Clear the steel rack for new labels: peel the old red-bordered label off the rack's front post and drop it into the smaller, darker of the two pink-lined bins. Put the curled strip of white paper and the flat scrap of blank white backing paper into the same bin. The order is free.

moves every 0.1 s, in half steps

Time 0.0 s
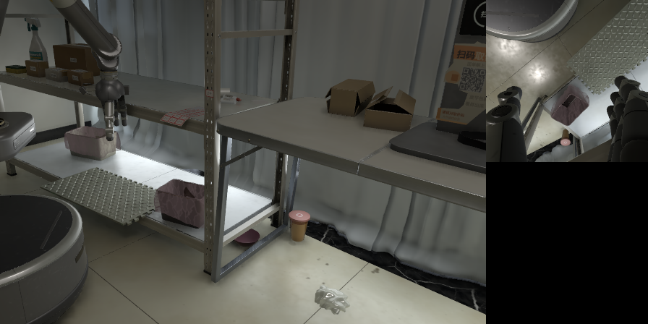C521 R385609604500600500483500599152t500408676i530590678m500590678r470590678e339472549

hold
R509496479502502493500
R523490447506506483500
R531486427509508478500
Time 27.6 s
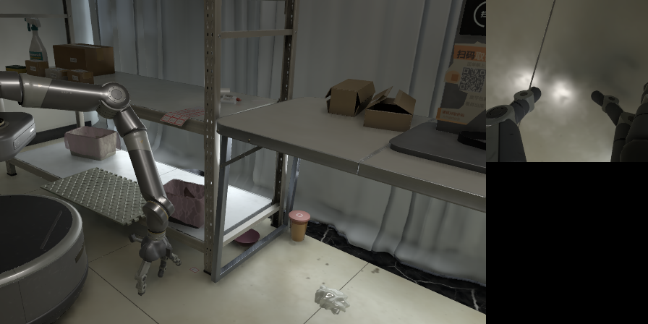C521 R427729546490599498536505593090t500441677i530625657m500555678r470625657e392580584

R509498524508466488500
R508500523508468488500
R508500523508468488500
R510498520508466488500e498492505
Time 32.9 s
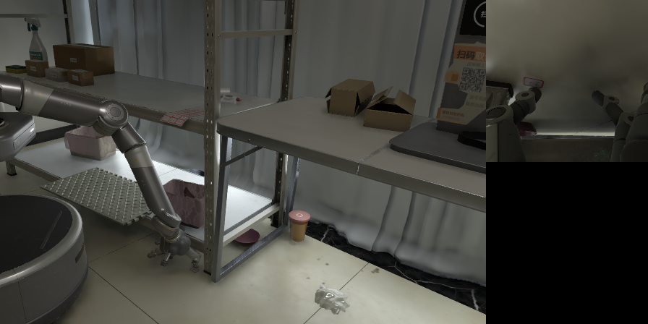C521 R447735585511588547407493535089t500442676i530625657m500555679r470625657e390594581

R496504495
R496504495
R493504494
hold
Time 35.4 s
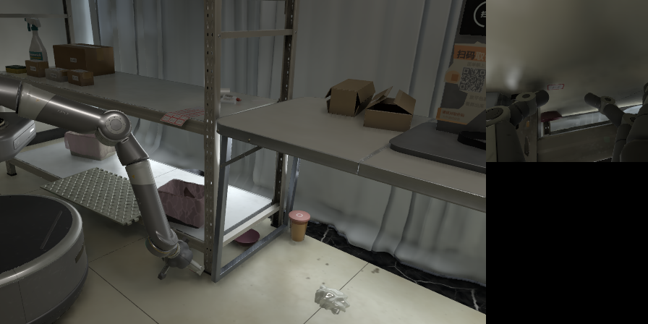C521 R455734577522575563417480552059t500457667i530625657m500540669r470625657e398597562

hold
R508502505499490498500
R516502509499482498500
R511502507499488498500
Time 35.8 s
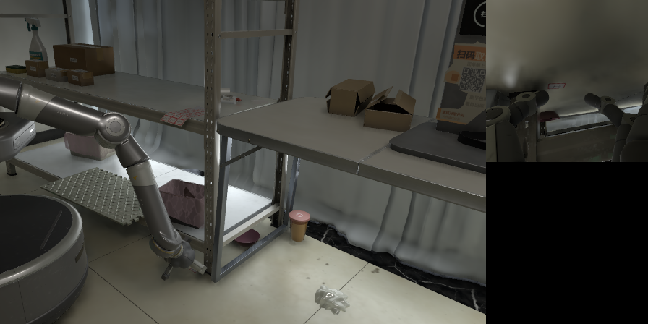C521 R456735578518575564413481546059t500457667i530625657m500540669r470625657e398600560

hold
hold
hold
R500502500
R500504500
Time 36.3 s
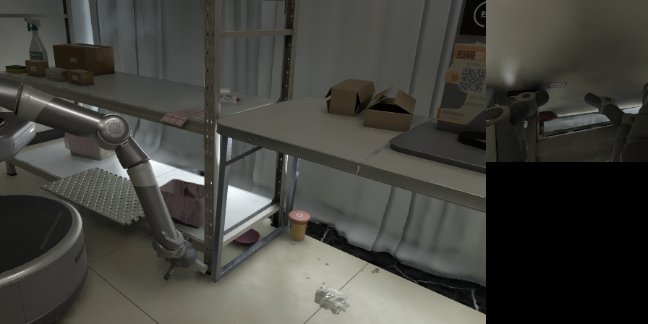C521 R457735579518575564413482545059t500457667i530625657m500540669r470625657e397600560

R500506500
R500506500
R499506498
R499506498
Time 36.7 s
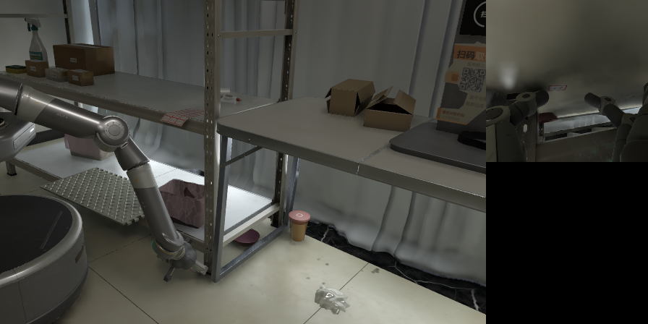C521 R457736579518575564413482545059t500458667i530625657m500540669r470625657e397601559

R500508500
R500500500
hold
hold
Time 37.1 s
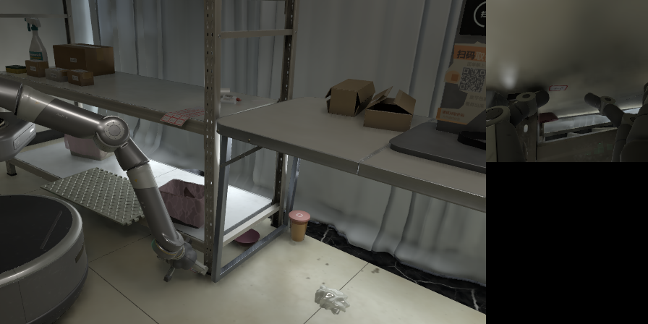C521 R457736579518575564413482545059t500458666i530625657m500540669r470625657e397601559

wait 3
R498500501t500499500
R496502501
Rt500499500
hold
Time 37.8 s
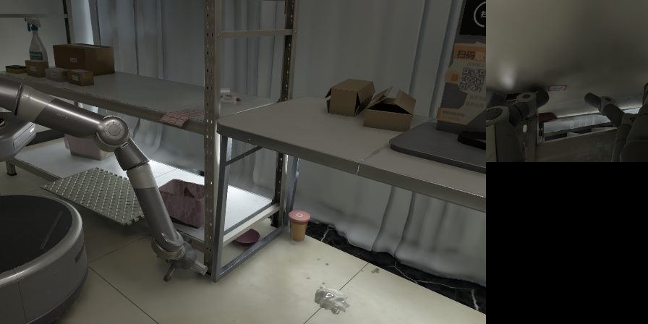C521 R456736579518575564413482545059t500458666i530625657m500540669r470625657e397601560

R498504501
hold
hold
R496502501
R494504502
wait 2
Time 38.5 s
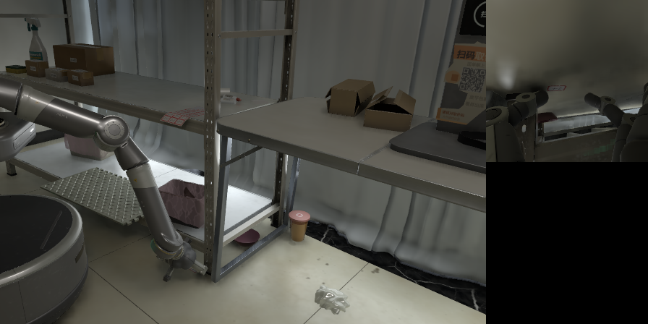C521 R456736579518575564413483545060t500457666i530625657m500540669r470625657e397601560

R497504503
R495504504
R493504505t500501501
hold
hold
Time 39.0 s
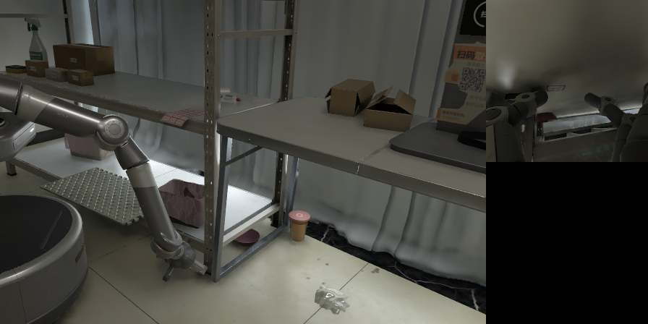C521 R456736579519575564413483545060t500456667i530625657m500540669r470625657e397601561

Rt500503500
R497506503
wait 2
R495504504
R491504505t500503500
hold
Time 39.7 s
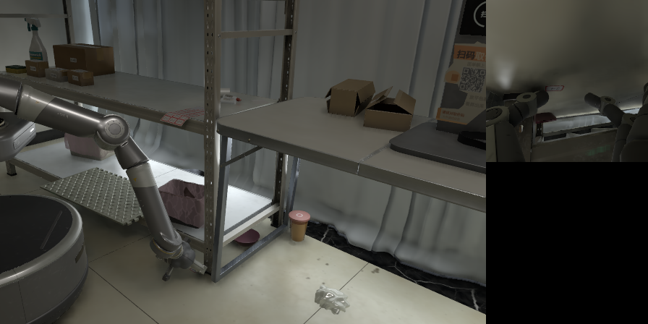C521 R455736580518575564413483545059t500458667i530625657m500540669r470625657e397601561

R495504504
hold
Rt500501501
hold
R496504501t500500501
R493504505
hold
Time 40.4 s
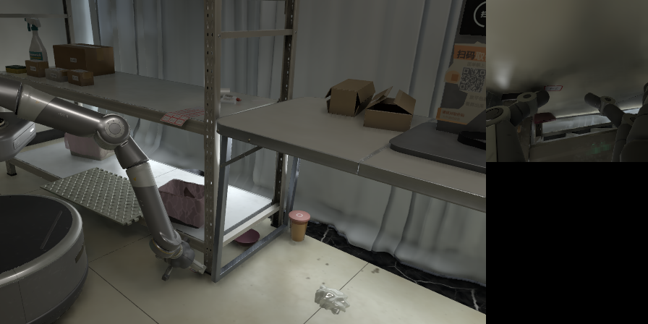C521 R455736580518575564413483545059t500458667i530625657m500540669r470625657e397600561

hold
Rt500501500
hold
Rt500501499
R493504505
R491504505
hold
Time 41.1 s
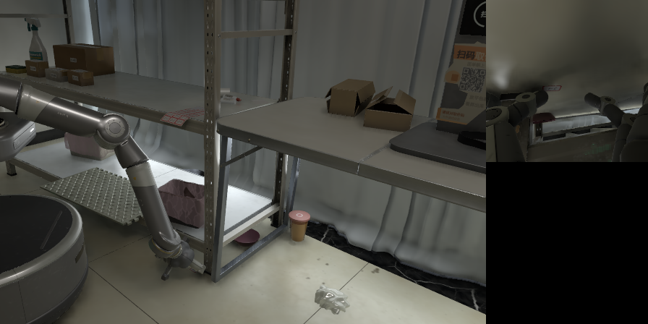C521 R454736580519575564413483546061t500456667i530625657m500540669r470625657e397600562

R493504505
hold
Rt500504500
hold
R495506504t500505500
R493506505t500505499
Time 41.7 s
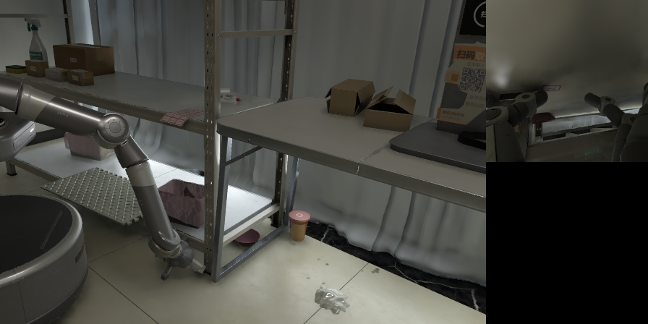C521 R454736580519575564413483546061t500455667i530625657m500540669r470625657e397600562

Rt500505499
R493506505503498503500t500506499
hold
Rt500507499
hold
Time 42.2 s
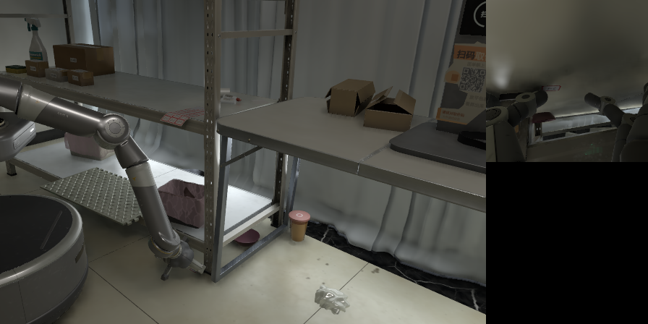C521 R454736580519574564413483545061t500455667i530625657m500540669r470625657e397600562

R492506507
R490506508t500508499
hold
R496504501t500503500
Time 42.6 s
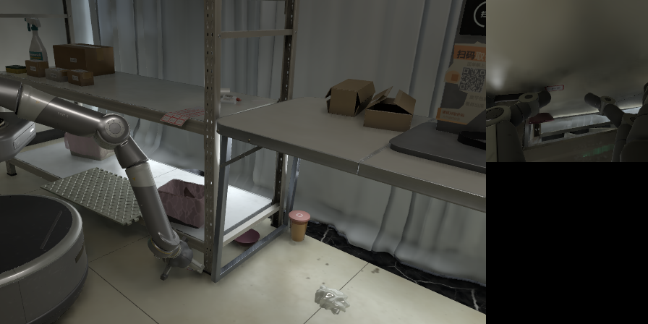C521 R453736581518574565412482545055t500461666i530625657m500540669r470625657e397600562

Rt500501501
Rt500499501
Rt500498501
R495502504501498502500t500497501
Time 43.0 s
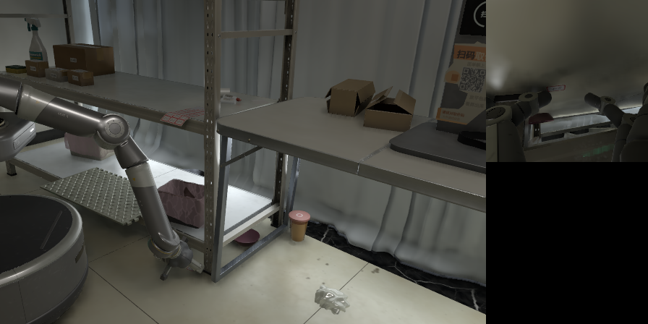C521 R453736581518574565412482545055t500462666i530625657m500540669r470625657e397600562

R490502508501492502500t500497501
R487504511501490502500t500497500
R485504512500490500500
R483504513502488499500t500498500
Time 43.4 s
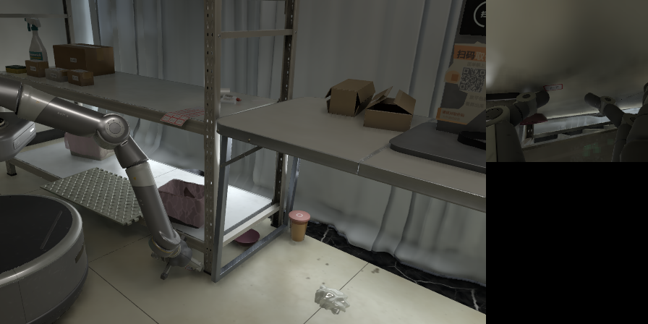C521 R450736583513574566409482538059t500458666i530625657m500540669r470625657e396600563

R485504512503488501500
R485504510501490502500
R483504511501490502500t500501500
R485504510503492501500
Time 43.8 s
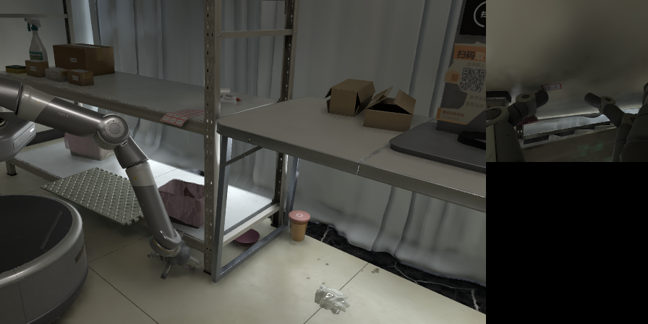C521 R448736585509574567407483531060t500457666i530625657m500540669r470625657e396601563

hold
Rt500502500
hold
hold
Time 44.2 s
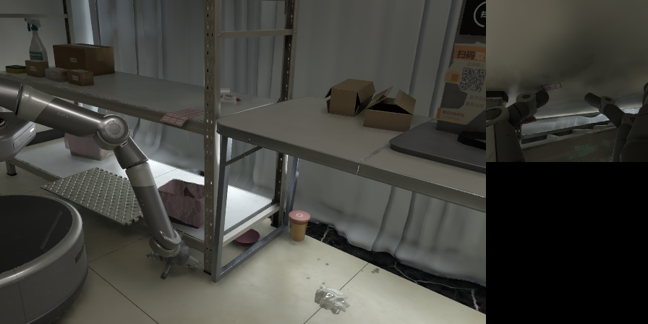C521 R447736585508573567406483531059t500458666i530625657m500540669r470625657e396601563

R494502502501496504500
R488502502500488504500
R484502504500482504500
R482502502499480503500
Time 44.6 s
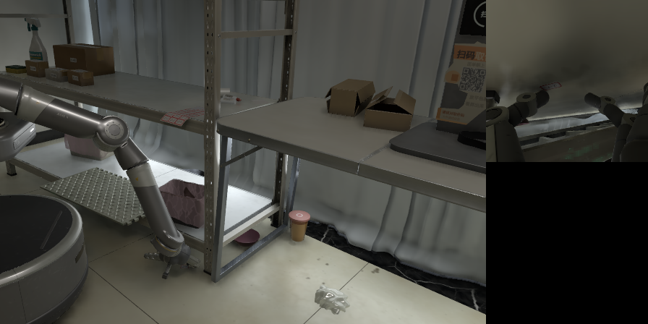C521 R445736586501574568404481522059t500458666i530625657m500540669r470625657e396602562

R480502499497482503500
R480500497497482503500
R482502496499482503500
R483502494498482501500
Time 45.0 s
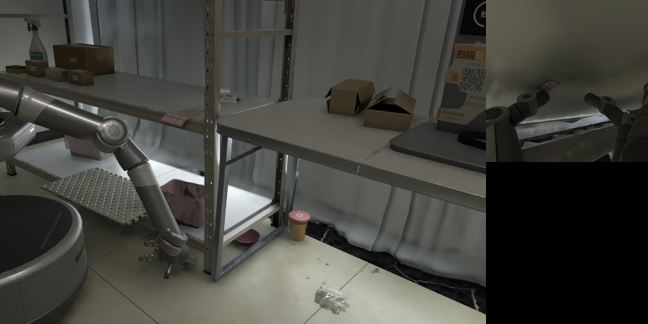C521 R441736585491575566402480509058t500458666i530625657m500540669r470625657e395603562

R482502492496480501500
R483502494496482501500
R485500493499486503500t500500501
R490500495501492502500
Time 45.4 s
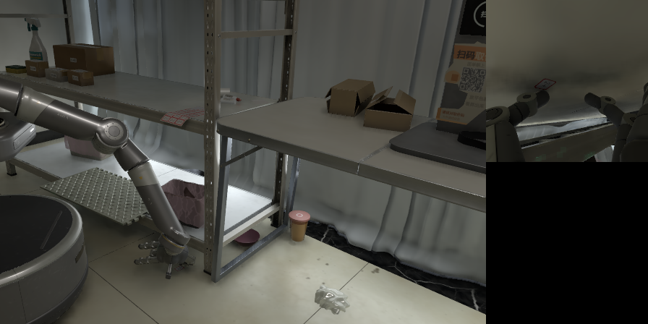C521 R437736583483576563402480497058t500458666i530625657m500540669r470625657e395604563

R497502499
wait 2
R497502499
R499502496
R497502491
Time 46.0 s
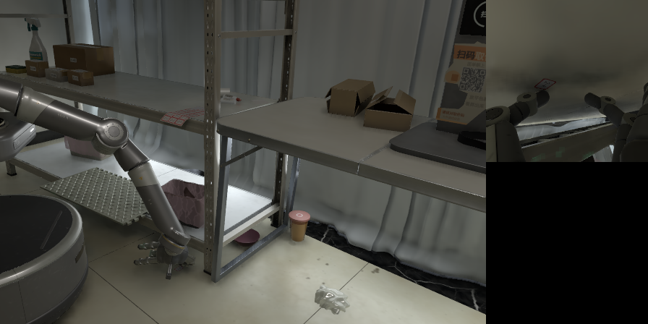C521 R437736583483576563402480496058t500458667i530625657m500540669r470625657e395604562

R496502484
R498500482t500500499
R497500480
R497502480
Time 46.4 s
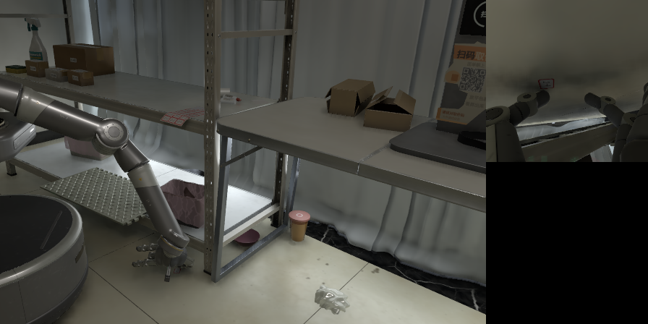C521 R436736579482576563402480496058t500459666i530625657m500540669r470625657e395604561

R499500481
R500500483t500499500
R499500485
R498500490t500499501
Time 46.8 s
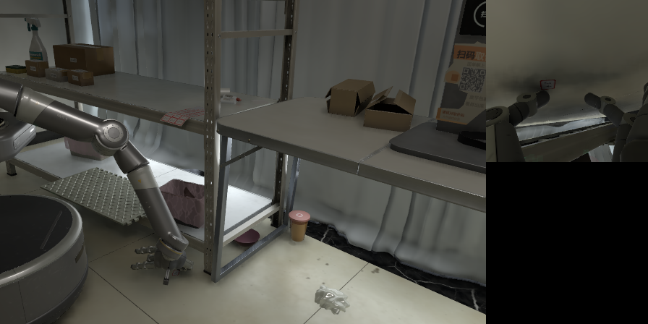C521 R436736575482576563402480497058t500459666i530625657m500540669r470625657e396604559

Rt500498501
Rt500498501
Rt500498501
hold
R500498500
R501492502
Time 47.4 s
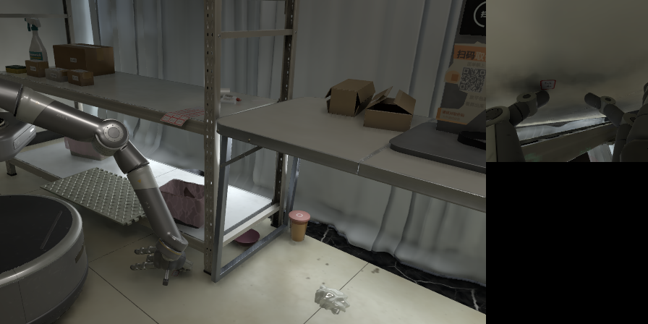C521 R436736575482576563402480497059t500458667i530625657m500540669r470625657e396604558

R501488504496500500500t500503497m500494491
R505486502491500499500t500512491m500488491
R506488500484502497500m500489493
R510494498475504495500t500508494m500490498
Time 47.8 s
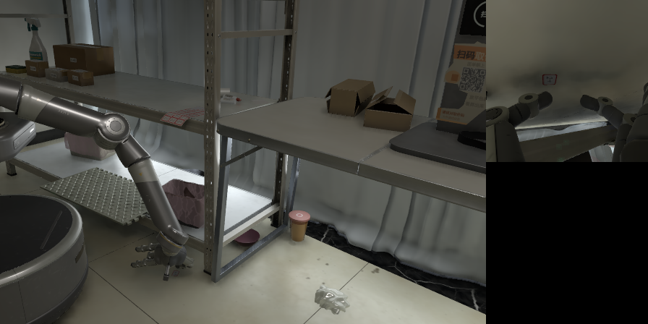C521 R437733575484580558402481499040t500466660i530625657m500530661r470625657e396599565

R510500498466506494500t500504498m500494500
R511504496463506492500t500502500m500495500
R511504496463506492500t500503501
R512504498464506494500t500503501
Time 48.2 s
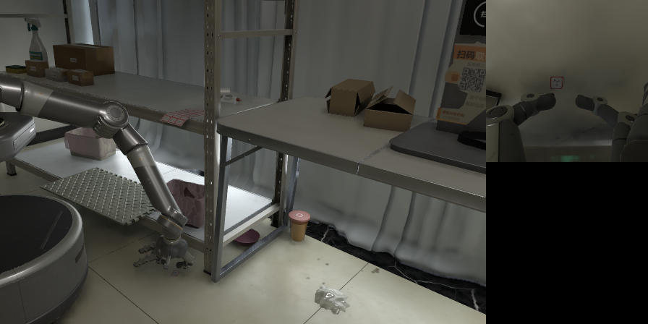C521 R439734573491593536401487507029t500470657i530625657m500523660r470625657e390595581

R512504498465504492500t500504500i500500501m500498499
R510506498465504492500t500505499i500496503m500496498r500498502
R510508498466506494500t500500499i500499500m500499500r500500499
R510510498467506493500t500501501i500501499m500502501r500500499e460518536
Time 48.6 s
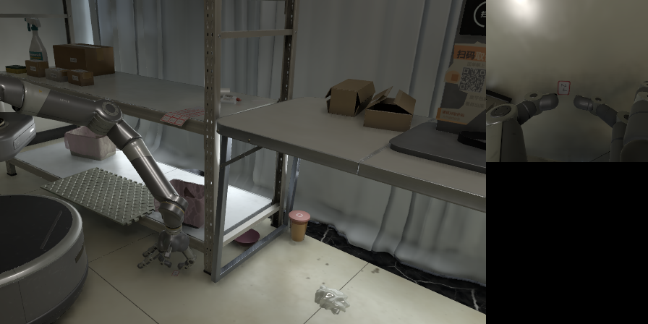C521 R442735573497599511401496514022t500475657i530620661m500521659r470623658e380597592

R508514497475504495500t500500501r500502498e475512520
R503516501r500505496e494508502
R500516500e504506492
R500512500r500503497e505502492
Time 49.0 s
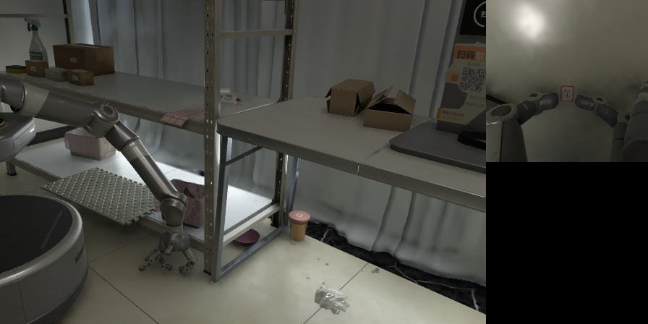C521 R443739572500600500401500516025t500474658i530623659m500523660r470624657e378599594

R500510500e507500491
R500504500e503498497
Re500498500
hold
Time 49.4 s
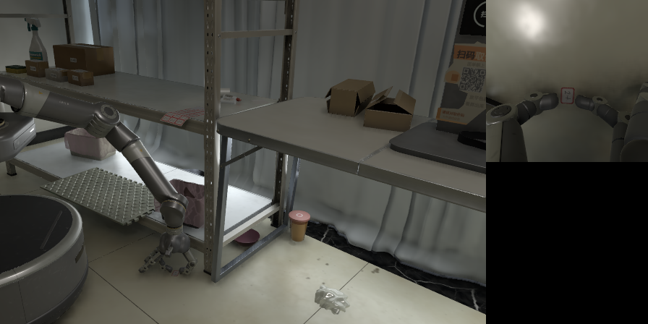C521 R443740572500600500401500516025t500474658i530623659m500523660r470625657e379599593

hold
R500502500
R500504500
R500506500
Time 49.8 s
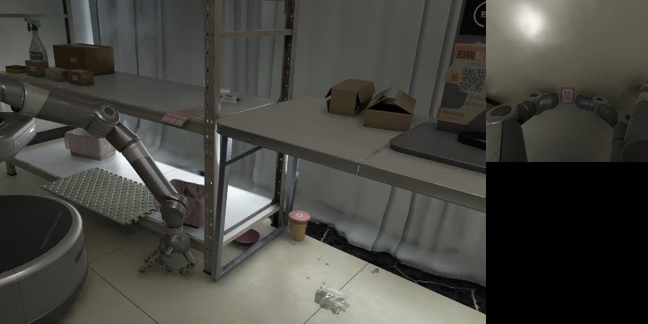C521 R443740572500600500401500516025t500474658i530623659m500523660r470625656e379599592

R499506503e503500497
R499506503e505498496
R500506500e502500495
R500508500e500504496
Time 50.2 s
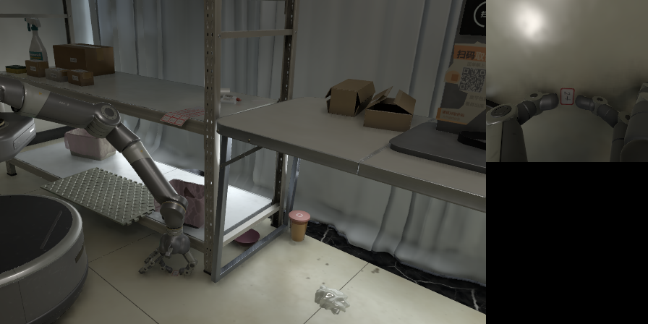C521 R443741572500600500401500515025t500475658i530623659m500523660r470625656e379599592

R500500500e500500500
hold
Rm500499500
hold
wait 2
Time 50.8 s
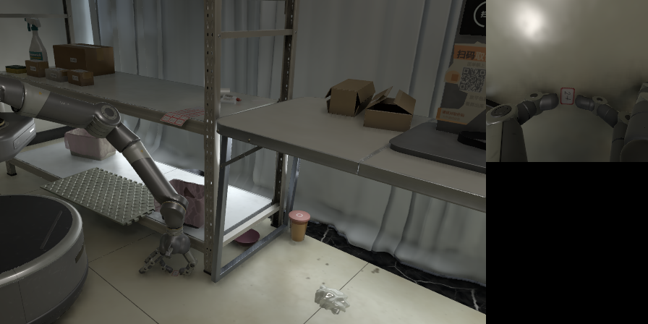C521 R443741572500600500401500515025t500475658i530623659m500523660r470625656e379599592

R499502498
hold
R499504498
hold
R499506498
hold
Rm500500501
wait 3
R497504499499500498500t500500501
hold
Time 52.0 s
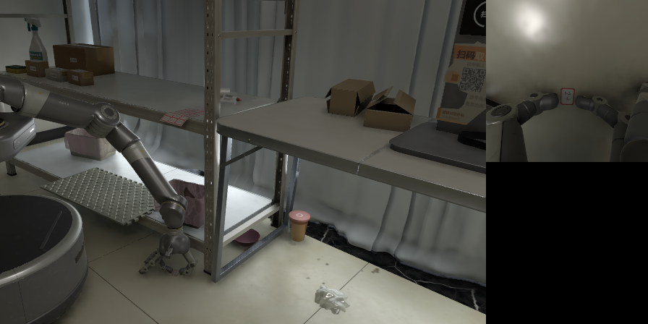C521 R443741572501600500401501515024t500475658i530623659m500523660r470625656e379599592

hold
Rt500503500m500497501
Rt500505500m500496500
Rm500495500
Rt500504500m500495500
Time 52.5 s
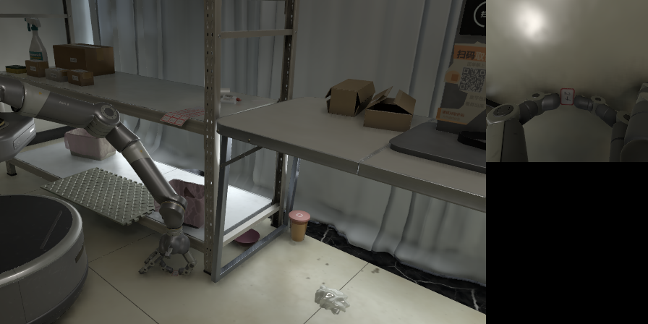C521 R443741572501600500401501515018t500478658i530623659m500520660r470625656e379599592

Rt500503500m500496500
Rt500503500m500496500
Rt500500499i500501499m500498499r500498502
Ri500498502r500493506
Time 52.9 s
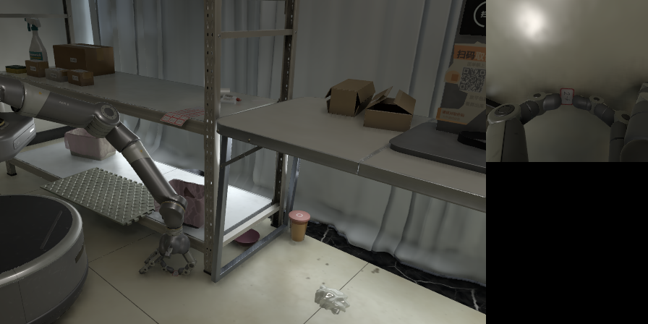C521 R443741572501600500401501515016t500479658i530623659m500518660r470625657e379599592

Rt500501499i500496503m500496499r500493506
R500504500i500496503r500493506
Ri500496503r500493506
hold
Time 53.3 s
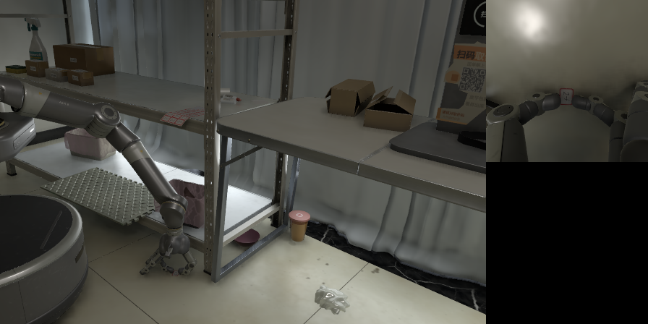C521 R443741572500600500401500515016t500478658i530619662m500517660r470620661e379599592

Rr500497502
hold
Rm500498499
hold
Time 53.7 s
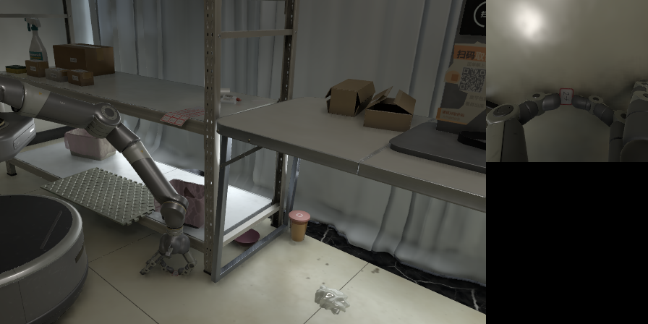C521 R443741572499600500401499515016t500478658i530617663m500517660r470617663e380599591

Rr500501500
R502504499i500501499
Rt500501500
hold
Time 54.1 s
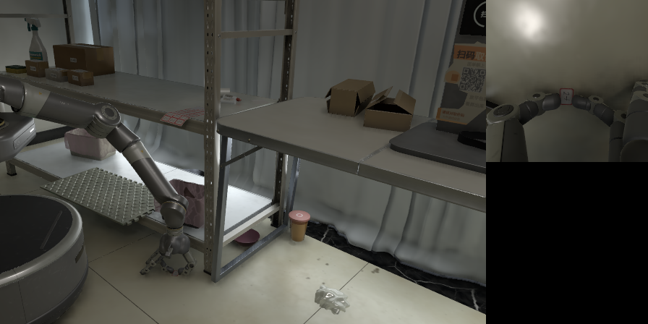C521 R443741572499600500401499515016t500478658i530617663m500518660r470619662e379599591

R502502499i500501499r500497502
hold
R500500500t500502500i500502499r500496503
Rt500502499
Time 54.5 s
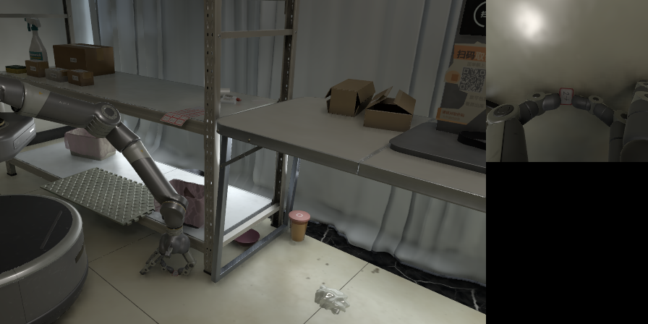C521 R443741572499600500401499516015t500479658i530618663m500517660r470617663e379599592

R503500501
R503498501r500498502
Rm500499500
R500496500i500499500r500498501
